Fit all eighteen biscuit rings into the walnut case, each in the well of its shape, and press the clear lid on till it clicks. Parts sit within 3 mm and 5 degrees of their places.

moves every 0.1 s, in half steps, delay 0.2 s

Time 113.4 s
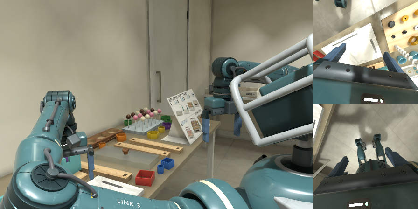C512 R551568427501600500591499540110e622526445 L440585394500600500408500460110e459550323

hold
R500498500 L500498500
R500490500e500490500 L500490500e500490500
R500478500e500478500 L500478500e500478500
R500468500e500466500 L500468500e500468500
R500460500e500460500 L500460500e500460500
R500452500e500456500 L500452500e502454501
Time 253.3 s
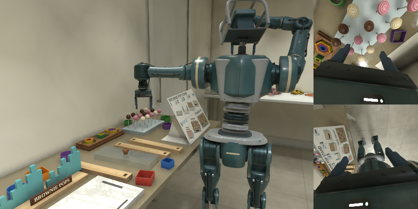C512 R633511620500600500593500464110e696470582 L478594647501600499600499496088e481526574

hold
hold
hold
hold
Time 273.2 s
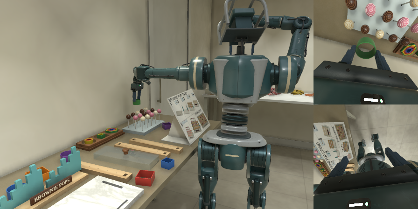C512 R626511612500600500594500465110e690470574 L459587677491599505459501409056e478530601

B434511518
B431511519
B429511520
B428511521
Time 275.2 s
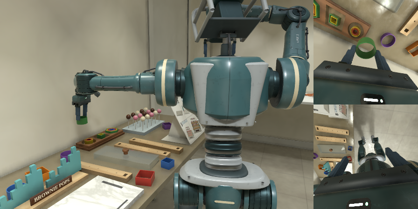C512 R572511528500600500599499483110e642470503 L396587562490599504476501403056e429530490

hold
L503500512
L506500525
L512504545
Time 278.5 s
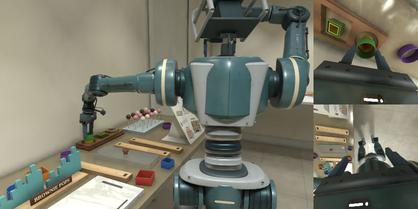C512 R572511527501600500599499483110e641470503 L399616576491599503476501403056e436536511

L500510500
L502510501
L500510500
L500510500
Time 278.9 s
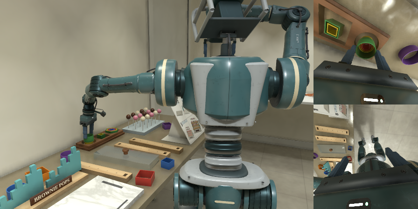C512 R572511527501600500599499483110e641470503 L399618576491599503476501403056e436537512

L500512500
L500510500
L500510500
L500510500
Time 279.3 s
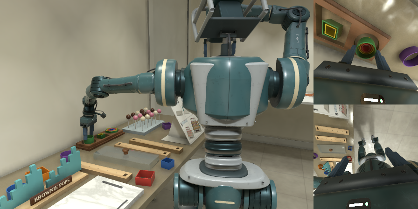C512 R572511527500600500599499483110e641470503 L399620576490599503476501403056e437537512

L500512500
L500510500
L500510500
L500510500
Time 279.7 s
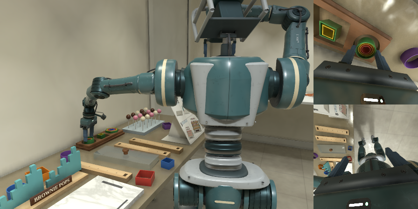C512 R572511527500600500599499483110e641470503 L399623576490599503476501403056e437539513

L500508500
L502506501
hold
hold
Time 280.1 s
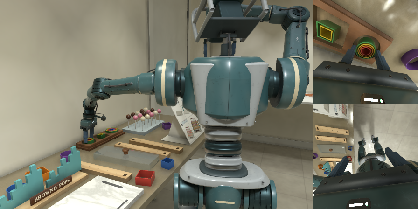C512 R572511527501600500599499483110e641470503 L399624576490599503476501403056e438539514

hold
L500502500500500500509
hold
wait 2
L500492500
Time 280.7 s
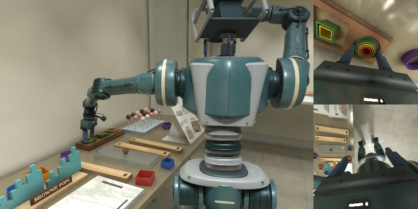C512 R572511527501600500599499483110e641470503 L399625576490599503476501403065e438540514

L503480499
L515464492499502497500
L534452479498504495500
L557456463498506490492
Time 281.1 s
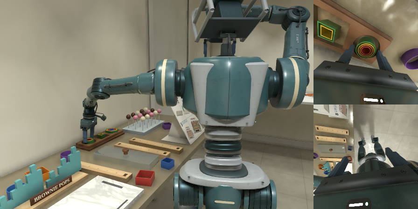C512 R572511528501600500599499483110e641470503 L399623576490599503477501403065e437539513

L579472449495506487500
L592490442494508484500
L597498440494508484500
L598500438494510484500
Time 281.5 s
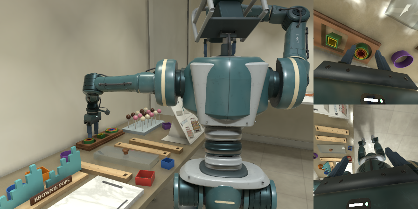C512 R572511527501600500599499483110e641470503 L410615569496600502473501404057e432533501

L600502439493510481500
Re500500500 L600502439493508481500e493496455
L598502438492508483500
L598502438492508483500
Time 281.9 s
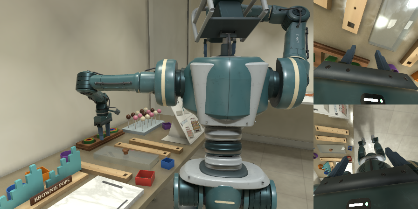C512 R572511527501600500599499483110e641470503 L430614557507600498466501406057e429530489

L598502438492510483500
L599500441492510483500
L597500440492508485500
L597500440492508485500e498502486
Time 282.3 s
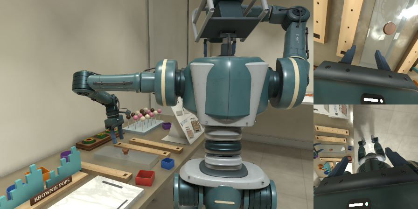C512 R572511527501600500599499483110e641470503 L450614544518598493461501408057e428529481

L597500440492508485500
L596500441492510483500
L595500439492510485500
L597500440492508485500
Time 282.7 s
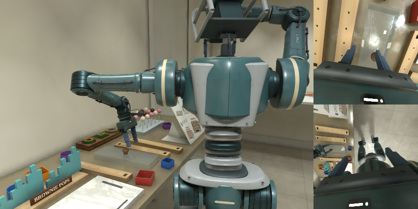C512 R572511527501600500599499483110e641470503 L471614532527595487455500411057e428529478

L597498440492508485500
L594500441492508485500
L594502442492510485500
L584506449493508488500
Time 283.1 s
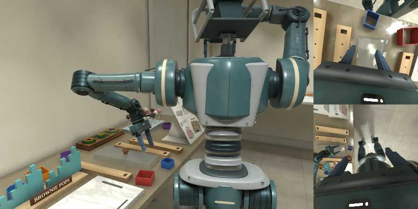C512 R572511527501600500599499483110e641470503 L491614520536591479450500414057e428529481

L570512455492506489500
L550518468494504493500
L528520482498504495500
L513516491499502497500
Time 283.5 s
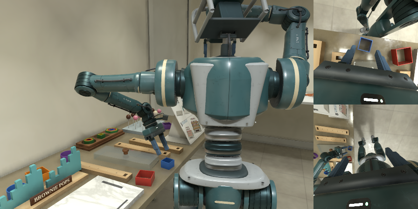C512 R572511527501600500599499483110e641470503 L507615510541587473445500416057e429531490

hold
hold
hold
hold
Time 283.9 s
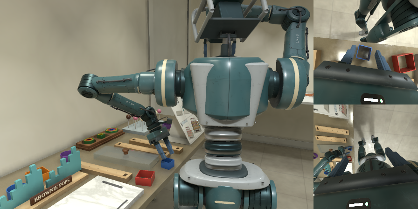C512 R572511527501600500599499483110e641470503 L513618506543585470443500418057e430534495

hold
L499508502500504500500
L498518504500506500500
L499526502500506500500
L500526500
L500520500
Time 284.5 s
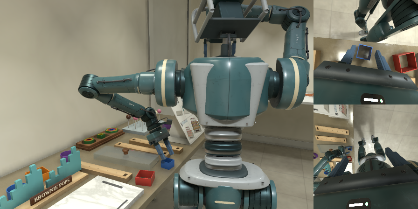C512 R572511527500600500599499483110e641470503 L512620507543585469442500419057e431534497

L500514500
hold
hold
hold
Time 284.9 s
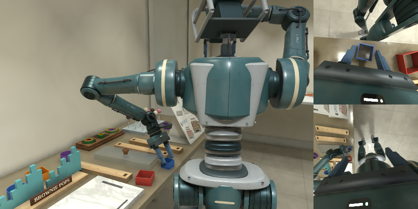C512 R572511527500600500599499483110e641470503 L512624507542585469441500420057e432536500

L500500500500500500485
hold
hold
hold
